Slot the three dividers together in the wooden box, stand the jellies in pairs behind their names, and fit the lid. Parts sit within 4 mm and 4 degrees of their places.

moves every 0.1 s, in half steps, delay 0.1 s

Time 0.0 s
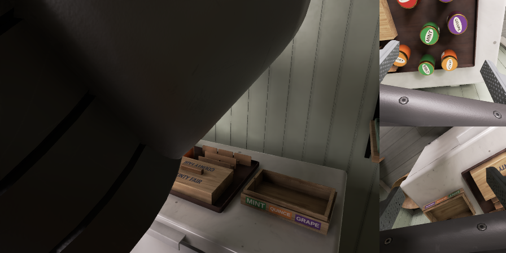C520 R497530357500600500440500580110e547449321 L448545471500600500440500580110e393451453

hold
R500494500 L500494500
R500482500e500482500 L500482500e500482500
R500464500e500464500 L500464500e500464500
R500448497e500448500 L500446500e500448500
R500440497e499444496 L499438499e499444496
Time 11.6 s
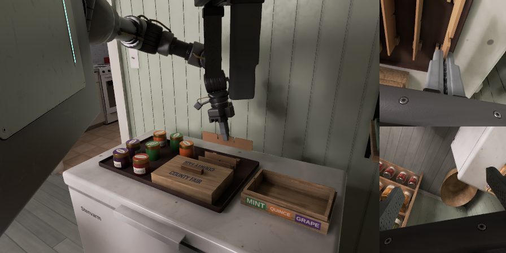C520 R511510318500600500489500599110e534429261 L534587462518598489556499583002e465495471

L548460409500502503500
L557486395e574504476
L557498392e580506470
L559500391500502500500
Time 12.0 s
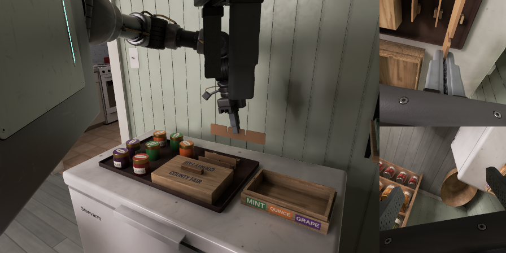C520 R511510318500600500489500599110e534429261 L542577447517598489557500582002e473493469

L557500392
L557500392
L557500392
L557500392499502499500
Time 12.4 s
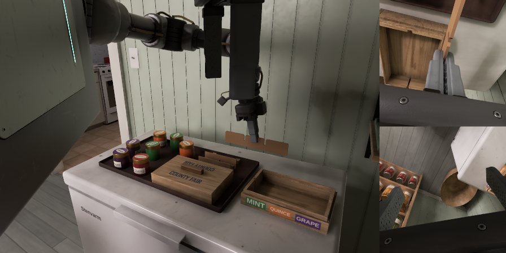C520 R511510318500600500489500599110e534429261 L552577427517598488558500582002e488496462

L557502392
L554506398e579506435
L548510409
L535514433
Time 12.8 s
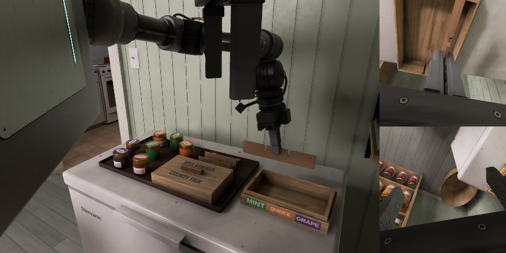C520 R511510318500600500489500599110e534429261 L563578407517598488558500581002e504498450

L523516455
L510512482
hold
hold
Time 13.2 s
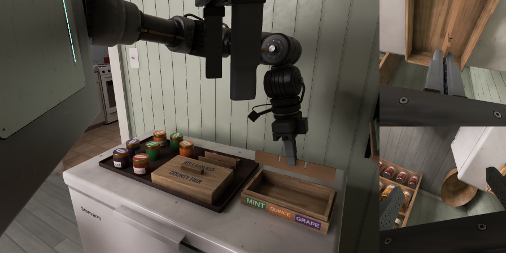C520 R511510318500600500489500599110e534429261 L568580397517598488558500581002e511500443

hold
hold
L500524497
L499548499
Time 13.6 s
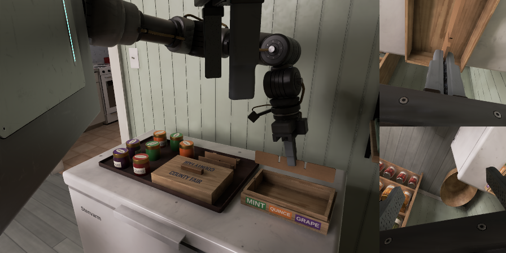C520 R511510318500600500489500599110e534429261 L568580397517598488558500581002e511500443

L499564499
L501560501
L501548501
L499536501
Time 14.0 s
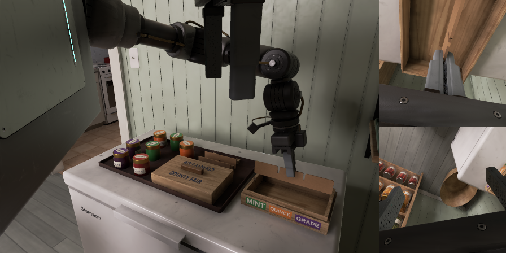C520 R511510318500600500489500599110e534429261 L568590397517598488559500581002e511505441

L499528499
L499530499
L500538500
L500544500
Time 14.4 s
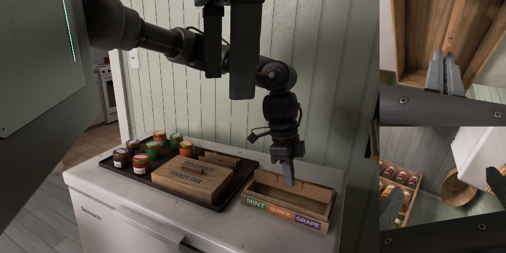C520 R511510318500600500489500599110e534429261 L568596397517598488558500581002e510509440

L500542500
L500530500
L499516501
hold
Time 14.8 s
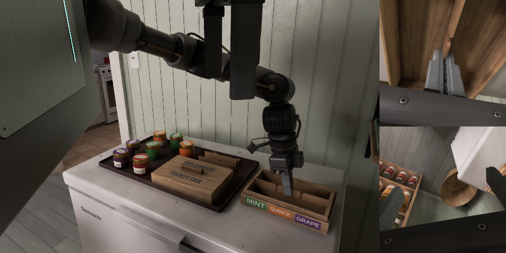C520 R511510318500600500489500599110e534429261 L568604397517598488558500581002e510513438

hold
hold
hold
L500502500500500500518
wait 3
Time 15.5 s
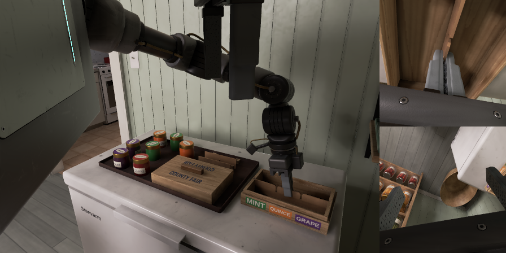C520 R511510318500600500489500599110e534429261 L568604397517598488559500581002e510514438

hold
hold
hold
hold
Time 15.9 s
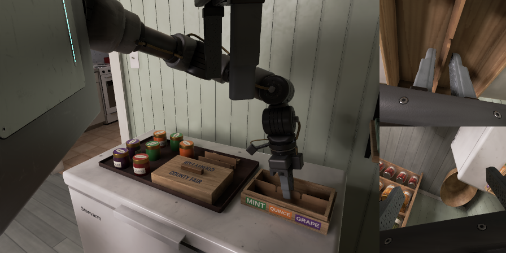C520 R511510318500600500489500599110e534429261 L568605397517598488559500581020e510514438

L499484499
L499456499
L499422501500500500514e504452518
L497396506
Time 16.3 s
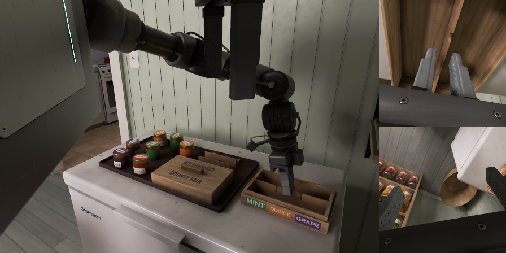C520 R511510318500600500489500599110e534429261 L568600397517598488558500581020e510512439

L484394521
L461406546
L438438571500498503500
L425468589
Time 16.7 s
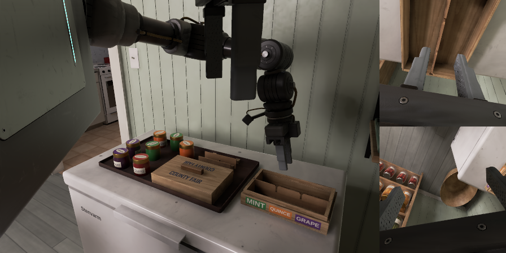C520 R511510318500600500489500599110e534429261 L564582402517598488558499581034e507502446

L419492597
L419500597500498500500
L419500597
L416500597e394478557
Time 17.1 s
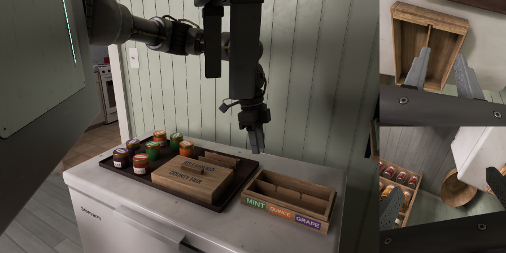C520 R511510318500600500489500599110e534429261 L549579420517598488557500582034e491498459

L416500597
L416500597
L419500597
L418500599500498500500
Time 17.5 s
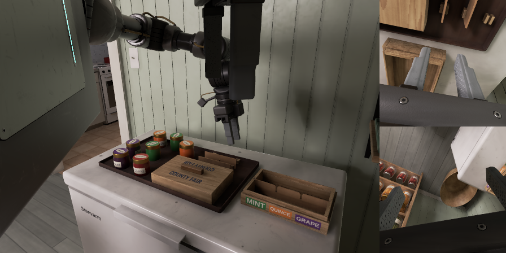C520 R511510318500600500489500599110e534429261 L534579438517598489557500582034e471494469

L420500596
L423504591
L436506575
L454510553
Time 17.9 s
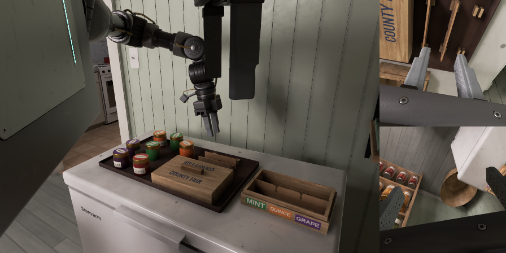C520 R511510318500600500489500599110e534429261 L519580456517598488556500583034e453490474

L474510533
L488506514
hold
L501500499500498500500
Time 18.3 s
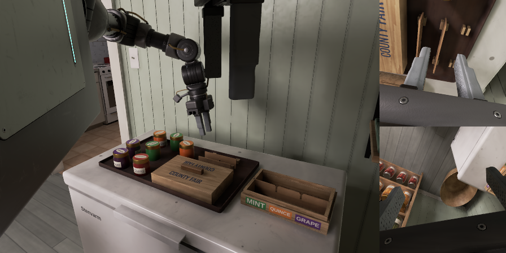C520 R511510318500600500489500599110e534429261 L514581462517598488557500582034e446489474

hold
L500500500
L501502499500500500482
L513516490
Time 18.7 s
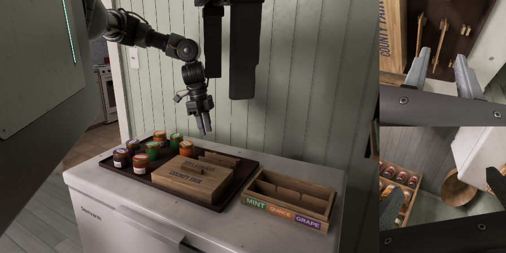C520 R511510318500600500489500599110e534429261 L514581462518598489556500583034e446489474

L526536481
L536562474
L536578477
L524582485
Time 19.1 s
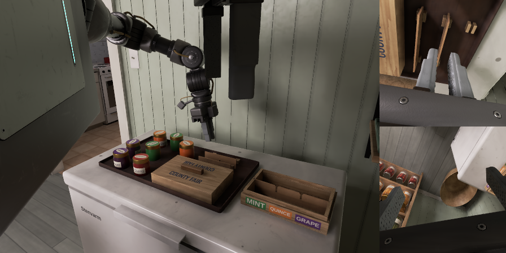C520 R511510318500600500489500599110e534429261 L519589459517598488556500583016e451492474

L510572493
L499556499e521520493
L499542499
L500522500
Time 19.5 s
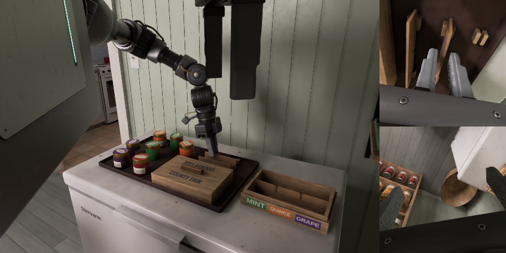C520 R511510318500600500489500599110e534429261 L521602457517598488556500583016e458498472

hold
hold
L500498500500500500484
hold
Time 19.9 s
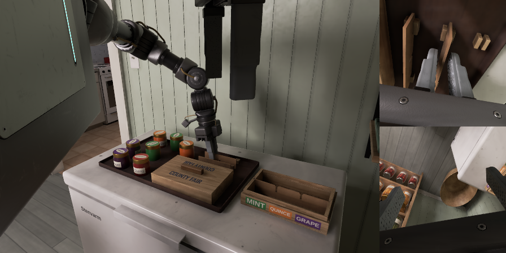C520 R511510318500600500489500599110e534429261 L521604457517598488556500583016e459499471

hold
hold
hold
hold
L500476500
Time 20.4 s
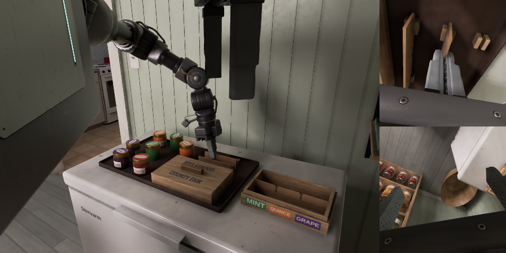C520 R511510318500600500489500599110e534429261 L521604457517598488556500583002e459499472

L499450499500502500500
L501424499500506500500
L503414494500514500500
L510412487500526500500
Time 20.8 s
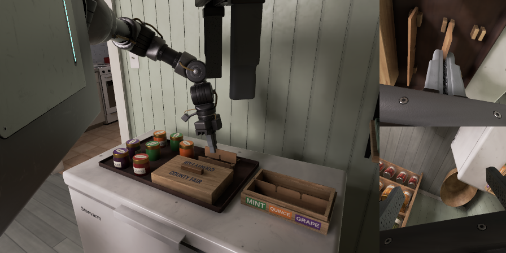C520 R511510318500600500489500599110e534429261 L521597457517598488557500582003e457496472

L517422478500536500500
L532442464499542501500
L548460451499544501500
L556480443501544501500
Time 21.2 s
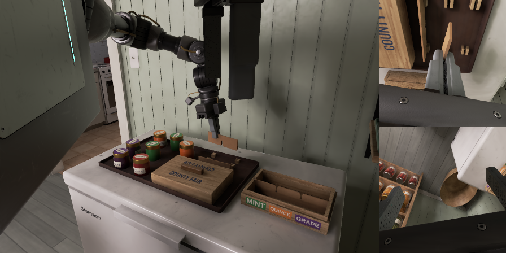C520 R511510318500600500489500599110e534429261 L524582454515598485572499569002e458492473

L559490440501542501500e580504479
L558498439500542500500
L558498439500542500500
L556500440500544500500
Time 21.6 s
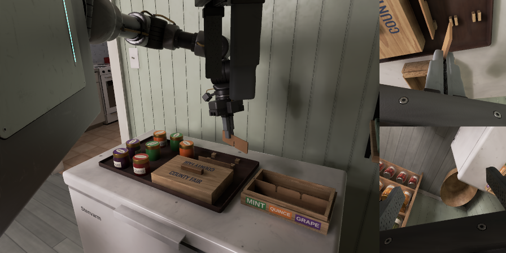C520 R511510318500600500489500599110e534429261 L535579443509598482589500546002e472493469

L558500439500542500500
L558500439500542500500
L558500439500542500500
L556500440500542500500e580486451
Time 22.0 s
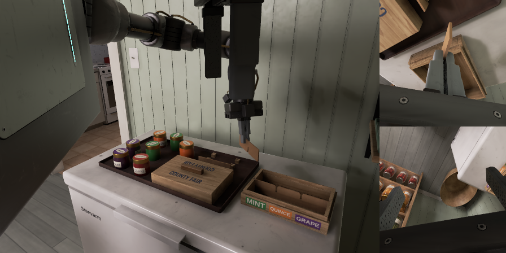C520 R511510318500600500489500599110e534429261 L545579432504598480598500520002e487494462

L558500442500544500500e585478444
L558498442501544499500
L559498440501542499500
L558500439500542500500
